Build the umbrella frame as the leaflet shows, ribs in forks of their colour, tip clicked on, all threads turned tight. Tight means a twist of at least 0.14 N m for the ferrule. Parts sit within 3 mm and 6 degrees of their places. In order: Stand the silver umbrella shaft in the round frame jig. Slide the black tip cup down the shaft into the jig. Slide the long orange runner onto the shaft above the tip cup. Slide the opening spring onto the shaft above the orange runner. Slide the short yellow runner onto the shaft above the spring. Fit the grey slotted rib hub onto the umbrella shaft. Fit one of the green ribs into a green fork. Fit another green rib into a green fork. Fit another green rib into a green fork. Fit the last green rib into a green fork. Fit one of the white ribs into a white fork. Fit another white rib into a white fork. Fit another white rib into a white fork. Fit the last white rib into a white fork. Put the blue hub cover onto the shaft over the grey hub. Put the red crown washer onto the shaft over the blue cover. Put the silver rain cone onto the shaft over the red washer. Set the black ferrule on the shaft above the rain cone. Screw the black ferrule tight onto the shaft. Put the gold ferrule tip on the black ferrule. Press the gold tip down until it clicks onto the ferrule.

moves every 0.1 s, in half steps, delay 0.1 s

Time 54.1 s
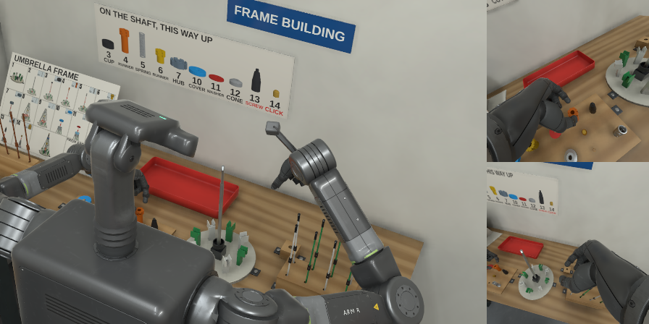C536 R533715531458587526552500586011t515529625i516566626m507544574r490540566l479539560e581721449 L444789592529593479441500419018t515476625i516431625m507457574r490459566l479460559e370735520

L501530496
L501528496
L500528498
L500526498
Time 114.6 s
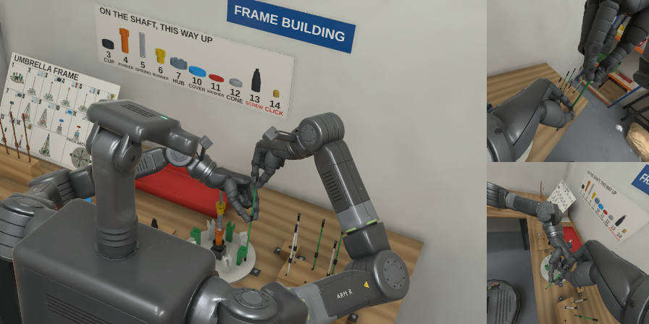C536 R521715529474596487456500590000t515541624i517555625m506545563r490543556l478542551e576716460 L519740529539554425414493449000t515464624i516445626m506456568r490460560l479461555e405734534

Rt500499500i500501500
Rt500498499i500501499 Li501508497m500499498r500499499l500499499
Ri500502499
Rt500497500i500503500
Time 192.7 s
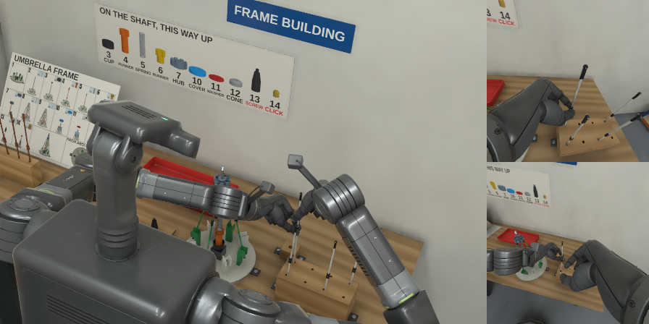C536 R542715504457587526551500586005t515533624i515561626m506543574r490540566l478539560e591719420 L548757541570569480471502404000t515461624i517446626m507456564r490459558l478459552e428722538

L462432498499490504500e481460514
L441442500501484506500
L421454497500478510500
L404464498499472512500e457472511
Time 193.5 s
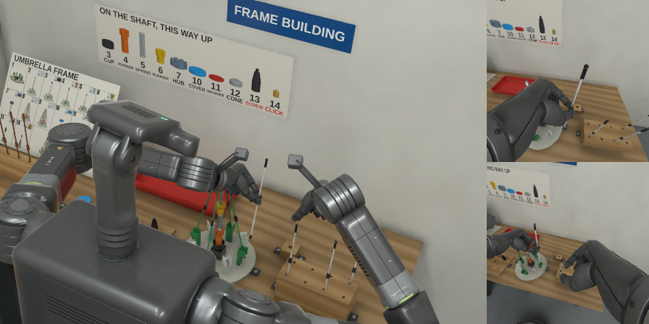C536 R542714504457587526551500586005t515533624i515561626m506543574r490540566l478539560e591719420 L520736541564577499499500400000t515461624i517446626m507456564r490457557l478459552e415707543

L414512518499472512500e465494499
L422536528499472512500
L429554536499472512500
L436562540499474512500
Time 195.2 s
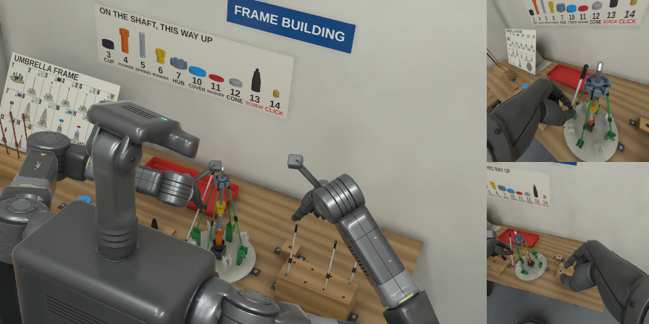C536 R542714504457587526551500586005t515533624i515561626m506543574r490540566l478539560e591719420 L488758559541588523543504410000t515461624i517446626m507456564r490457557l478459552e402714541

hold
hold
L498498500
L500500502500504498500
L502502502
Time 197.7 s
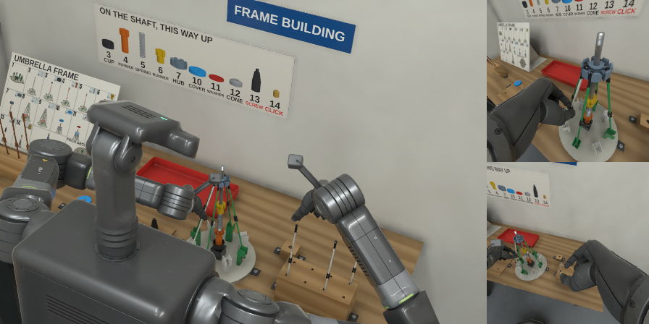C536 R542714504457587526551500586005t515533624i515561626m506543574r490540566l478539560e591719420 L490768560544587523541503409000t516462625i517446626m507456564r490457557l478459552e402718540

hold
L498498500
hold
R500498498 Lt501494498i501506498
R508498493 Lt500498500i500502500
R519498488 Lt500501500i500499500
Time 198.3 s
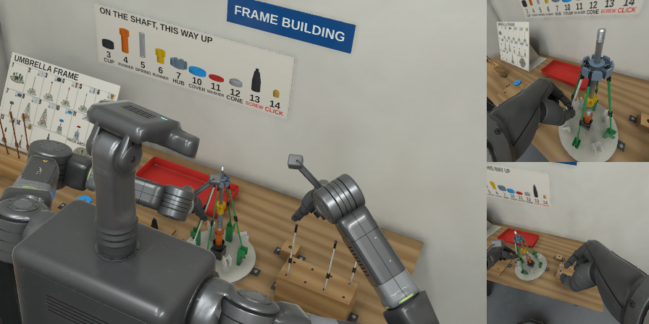C536 R543715504457587526551500586005t515533624i515561626m506543574r490540566l478539560e591719420 L490768560544587523541503409000t516462625i517446626m507456564r490457557l478459552e402719540

R537498479 Lt500501500i500499500
R553498472 L497496497t500502499i500498499
R558496469 L495492497t500502500i499497500
R553496471 L493486494t500506500i499494500m500500502r500501502l500501501
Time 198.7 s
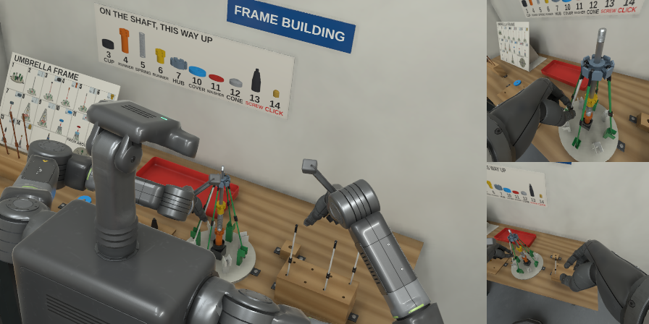C536 R550715501457587526552500586005t515533624i515561626m506543574r490540566l478539560e592716409 L489768560544587522541503409000t516463625i517444626m507456564r490457557l478459552e402719540

R539498480 L486480487500502498500t500504500i499495500r500500503
R525498487 L483478476501506496500m500501507r500502506l501503503
R509498494500500500500 L482484459499514494500m500500505r500501504l501501505
L491492447497522493500m499499504r500500503
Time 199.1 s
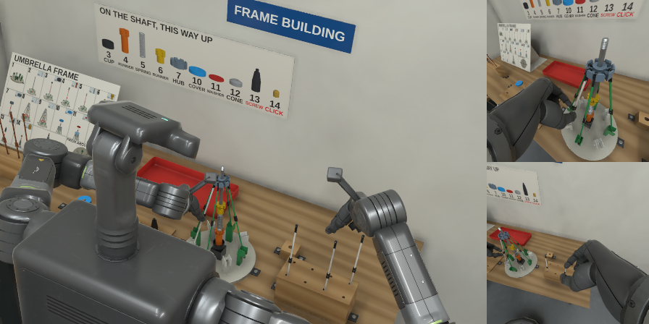C536 R560715496457587526551500586005t515533624i515561626m506543574r490540566l478539560e591712397 L487765556545586522539503408006t515468625i516439626m507456567r490458560l478460554e399717540

L513502441498528491500m499500502r500500502e484502497
R498498500 L537510442498532489500m500500502r500500502l500500502e502506498
L564514450499534487500m500500502e522514501
L583518458499534487500m500500502r500500502e538518502
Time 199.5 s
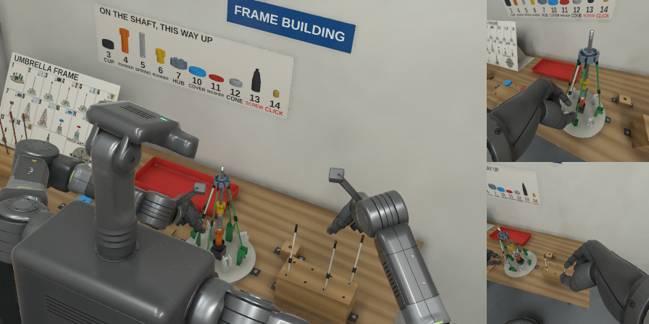C536 R560714496457587526551500586005t515533624i515561626m506543574r490540566l478539560e591711396 L490765544554583511520500402006t515468625i516438626m506456572r490459564l479461558e396718539

L590520464499532487500r500501501l500500501e549520500
L591518466499532487500r500501501e551518499
L592514471498532489500m500500501e553516499
L595510477498530489500e558512498
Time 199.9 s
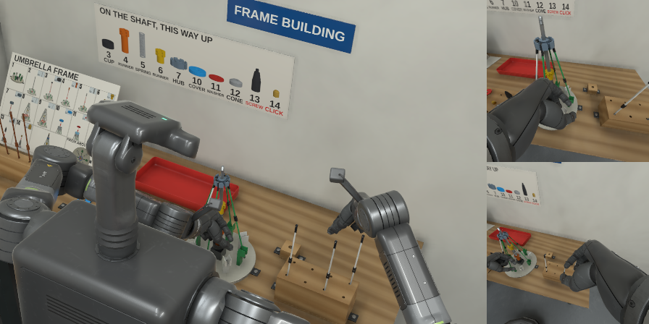C536 R561714496457587526551500586005t515533624i515561626m506543574r490540566l478539560e591711396 L510769535562578496496498400006t516468625i516438626m506456573r490460566l478461559e405722539

L595502488498526489500e560504498
L593498497498524489500e560500497
L579498503500518492500e554500495
L563500503499512494500e548500494
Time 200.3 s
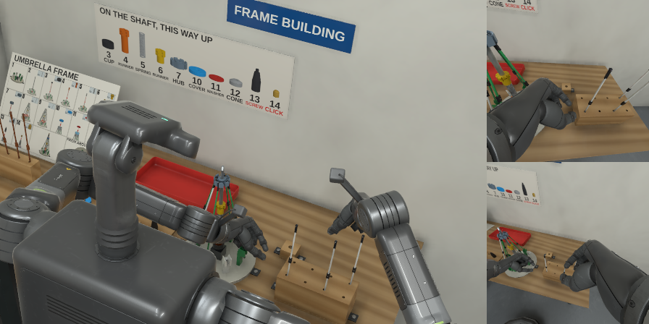C536 R561715496457587526552500586005t515533624i515561626m506543574r490540566l478539560e591711397 L528770531565574483477498403006t516468625i516438626m506456574r490460566l478461560e418724539

L540502503500506498500e534502495
L520502500500502498500e519504496
L506502501e509504498
L500500500e502502498
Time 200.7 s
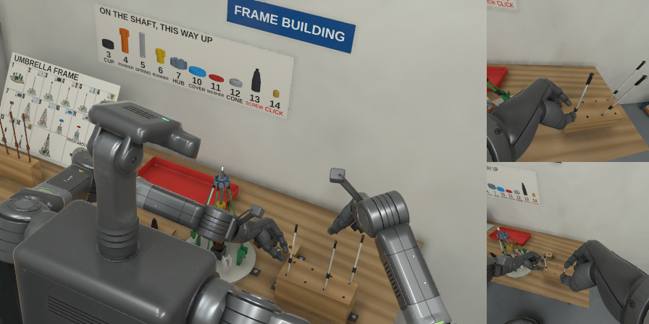C536 R561715496457587526551500586005t515533624i515561626m506543574r490540566l478539560e591712397 L541771531565572478469498405006t516468625i516438626m506456574r490460566l478461560e426724538

L498498500500500500500e502500498
hold
hold
hold
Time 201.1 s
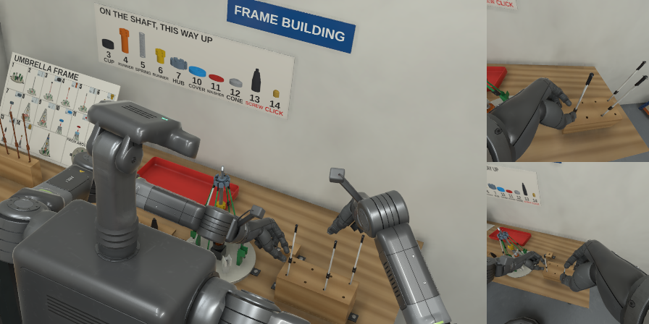C536 R560715496457587526551500586005t515533624i515561626m506543574r490540566l478539560e591711397 L541771532566572478469498405006t516468625i516438626m506456574r490460566l478461560e426724537

L502502498
L507508495500498500500
L513512495
L515514495
L511510496
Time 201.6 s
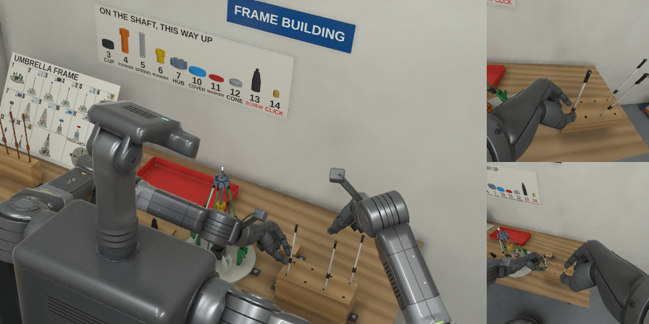C536 R560715496457587526551500586005t515533624i515561626m506543574r490540566l478539560e591711397 L543773531566572478470498405006t516468625i516438626m506456574r490460566l478461560e428726536

L504506499
hold
hold
Lt499497500i500504500
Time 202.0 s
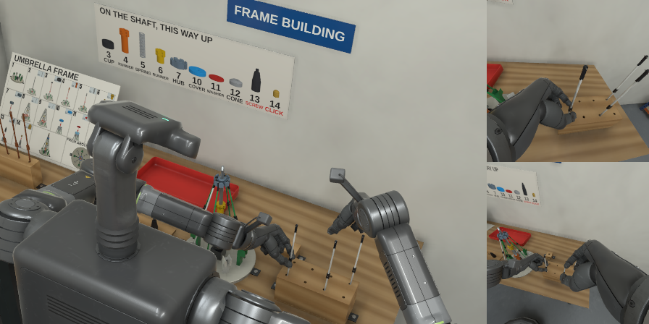C536 R561715496457587526551500586005t515533624i515561626m506543574r490540566l478539560e591711397 L545775531566572478470498405006t516468625i516438626m506456574r490460566l478461560e430727535

Lt500495500i501506500
Lt500495500i501506500
Lt500495500i501506500
Lt500495500i501506500
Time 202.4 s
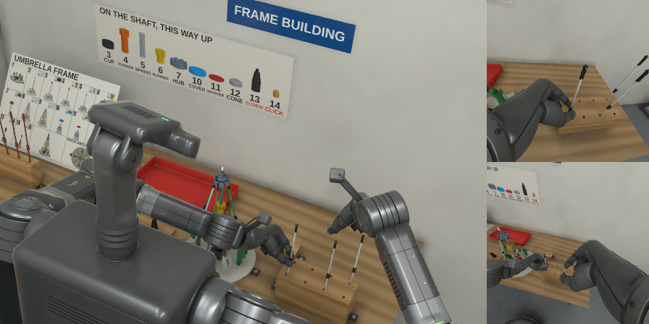C536 R560715496457587526551500586005t515533624i515561626m506543574r490540566l478539560e591711397 L545775531566572478470498405000t515464625i516444626m506456574r490460566l478461560e430727535

Lt500498499i500504499
Lt500495498i500507497m500500499r500500499l501500499
Lt501491497i501507497m500500497r500500497l501500497
Lt501489496i501504498
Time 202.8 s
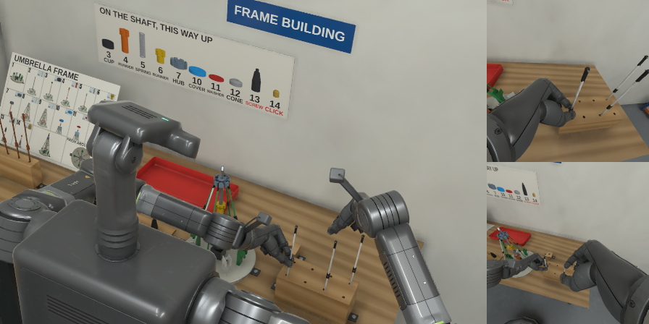C536 R560715496457587526551500586005t515533624i515561626m506543574r490540566l478539560e591711397 L545775531566572478470498405000t515465625i517449625m506456574r490460565l479461559e430727535

L498498498t501490497m500500497r500500497l501500497
Lm500500497r500500497l500500498
hold
Li500503498m500500497r500500497l500500498
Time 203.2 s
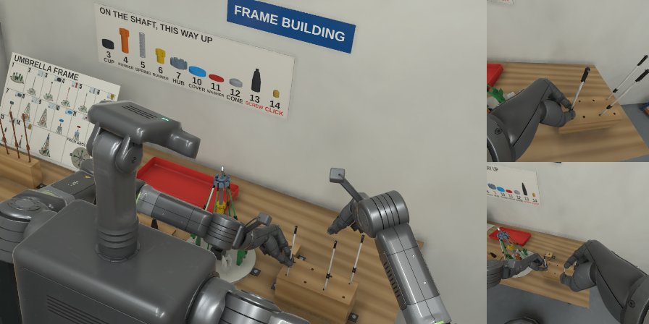C536 R560715496457587526551500586005t515533624i515561626m506543574r490540566l478539560e591711397 L545775530566572478470498405000t515464625i517449625m506456570r490460561l479461555e430727535

L498496500
L498486500m500500497r500499498l500499498
L498470500
L500450500m500500497r500499499l500499499e504468511
L500432500e505456515
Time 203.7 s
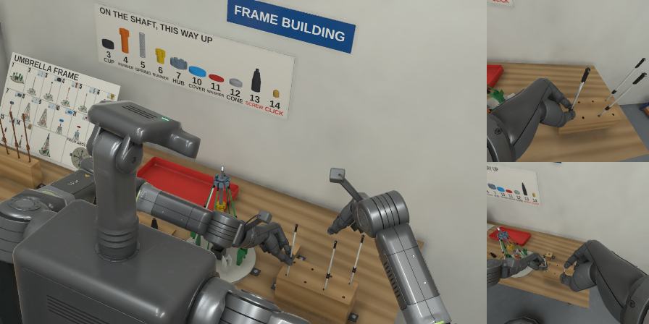C536 R560715496457587526551500586005t515533624i515561626m506543574r490540566l478539560e591711397 L545773530566572478470498405000t515464625i517449625m506456566r490459559l479460553e430726536

L500418500i501503498m500499499r499499499l500499499e505450515
L500412502e505448513
L499412506502502502500e501446513
L493424513502506502500e493446513
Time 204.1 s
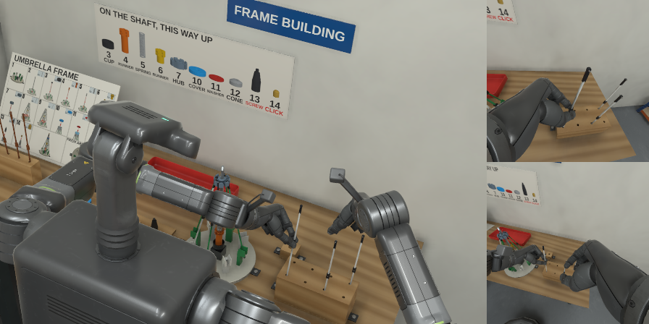C536 R561715496457587526551500586005t515533624i515561626m506543574r490540566l478539560e591711397 L545756531566572478470498405000t515464625i517449625m506455564r490458558l478459552e430716539

L485438532503512503500
L477456550505520505500
L469472569507528506500
L465484578509534506500
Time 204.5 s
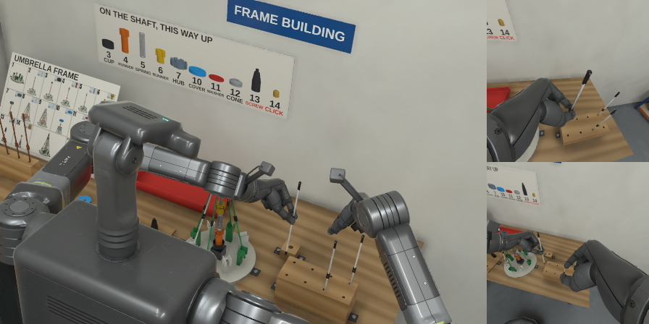C536 R561715496457587526551500586005t515533624i515561626m506543574r490540566l478539560e591712397 L543744537561575475462500407000t515464625i517449625m506455564r490458558l478459552e426705542

L462488582509534506500
L464488580509532508500t502490497i500502498r500499499
L465488576509532508500
L466486574511532506500
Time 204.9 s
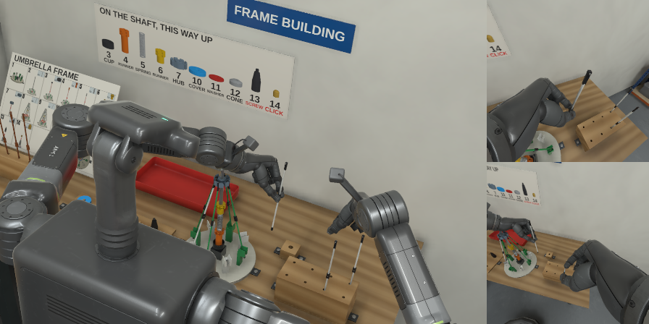C536 R560715496457587526551500586005t515533624i515561626m506543574r490540566l478539560e591711397 L535741554550579466441502419000t515464625i517449625m506455564r490458557l478459552e418696543

L465490570509532506500
L460494571509532506500
L450504563509530506500
L438516550509526506500
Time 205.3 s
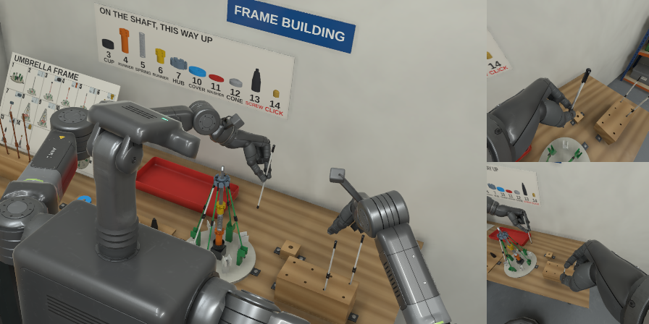C536 R560715496457587526552500586005t515533624i515561626m506543574r490540566l478539560e591711396 L527739570538584461424504435000t515464625i517449625m506455564r490457557l478459552e418700543

L425530535507522504500e475522501
L416542521505518503500e457524499
L413548514503514503500e449526497
L416548509503512503500
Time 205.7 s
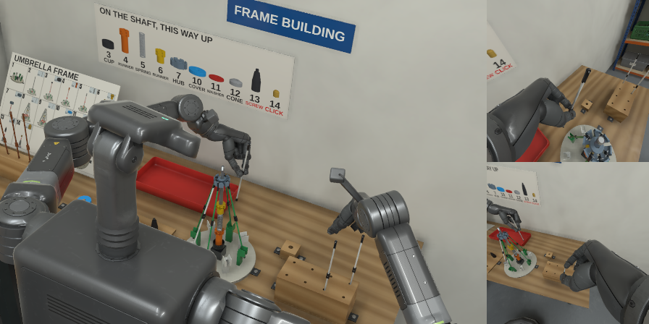C536 R560715496457587526551500586005t515533624i515561626m506543574r490540566l478539560e591711396 L512746578528587460414504449000t515464625i517449625m506455564r490457557l478459552e412705543

L432544502503510503500
L452534494502508502500
L474522486500506500500
L489514485
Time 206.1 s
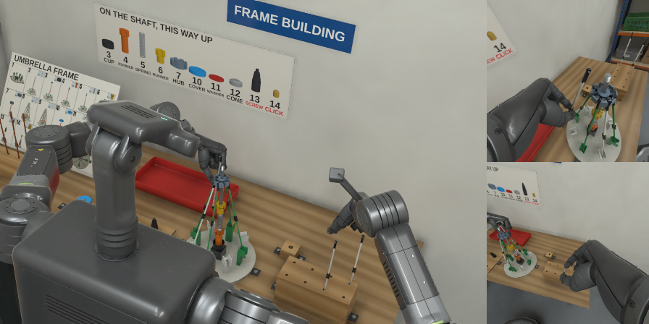C536 R560714496457587526551500586005t515533624i515561626m506543574r490540566l478539560e591711396 L498756579524588459411504455000t515464625i517449625m506455564r490457557l478459552e403710542

L498506489
L499502494500500502500
hold
hold
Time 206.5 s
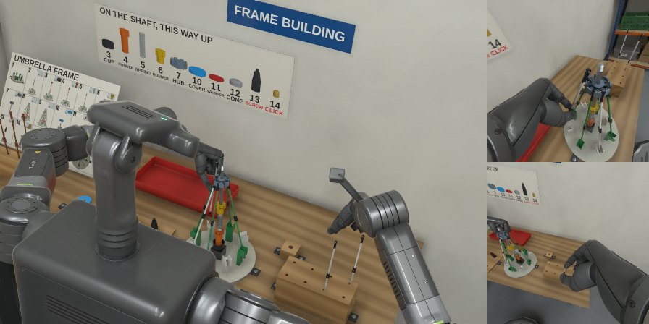C536 R560715496457587526551500586005t515533624i515561626m506543574r490540566l478539560e591711396 L497758577523588459410503456000t515464625i517449625m506455564r490457557l478459552e401712541

hold
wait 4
L500498498
L502498498500502502500
L502498498497502503500
